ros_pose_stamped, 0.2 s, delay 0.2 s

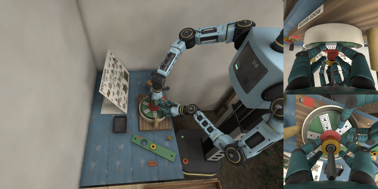R 490 -69 105, 1 1 -100, -41 91 0, 45, tips 18 -31 131, 19 31 131, -19 31 131, -19 -31 131. L 428 -44 67, 72 -38 -58, 47 88 1, 25, tips 18 21 131, 19 -20 131, -19 -20 131, -19 19 131. Base. Camera 568 529 959, 1 -61 -79, -100 -5 2
right_pose: {position: {x: 0.4898, y: -0.0694, z: 0.1046}, orientation: {x: -0.208, y: 0.978, z: 0.002, w: 0.003}}
right_gripper: {position: 0.0454}
right_thumb: {thumb_x: 0.0183, thumb_y: -0.0311, thumb_z: 0.1307}
right_index: {index_x: 0.0186, index_y: 0.0305, index_z: 0.1310}
right_middle: {middle_x: -0.0186, middle_y: 0.0307, middle_z: 0.1307}
right_ring: {ring_x: -0.0186, ring_y: -0.0305, ring_z: 0.1311}
left_pose: {position: {x: 0.4276, y: -0.0441, z: 0.0666}, orientation: {x: 0.216, y: 0.861, z: -0.109, w: 0.447}}
left_gripper: {position: 0.0246}
left_thumb: {thumb_x: 0.0183, thumb_y: 0.0212, thumb_z: 0.1312}
left_index: {index_x: 0.0186, index_y: -0.0196, index_z: 0.1307}
left_middle: {middle_x: -0.0186, middle_y: -0.0196, middle_z: 0.1307}
left_ring: {ring_x: -0.0186, ring_y: 0.0190, ring_z: 0.1308}
base: {forward: 0.0000, left: 0.0000, turn_left: 0.000}

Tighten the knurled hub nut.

right_pose: {position: {x: 0.4896, y: -0.0688, z: 0.1048}, orientation: {x: -0.662, y: 0.749, z: 0.000, w: 0.003}}
right_gripper: {position: 0.0441}
right_thumb: {thumb_x: 0.0183, thumb_y: -0.0301, thumb_z: 0.1307}
right_index: {index_x: 0.0186, index_y: 0.0303, index_z: 0.1310}
right_middle: {middle_x: -0.0186, middle_y: 0.0305, middle_z: 0.1307}
right_ring: {ring_x: -0.0186, ring_y: -0.0295, ring_z: 0.1311}
left_pose: {position: {x: 0.4278, y: -0.0441, z: 0.0660}, orientation: {x: 0.216, y: 0.861, z: -0.109, w: 0.447}}
left_gripper: {position: 0.0237}
left_thumb: {thumb_x: 0.0186, thumb_y: 0.0213, thumb_z: 0.1311}
left_index: {index_x: 0.0186, index_y: -0.0191, index_z: 0.1306}
left_middle: {middle_x: -0.0186, middle_y: -0.0195, middle_z: 0.1308}
left_ring: {ring_x: -0.0186, ring_y: 0.0189, ring_z: 0.1308}
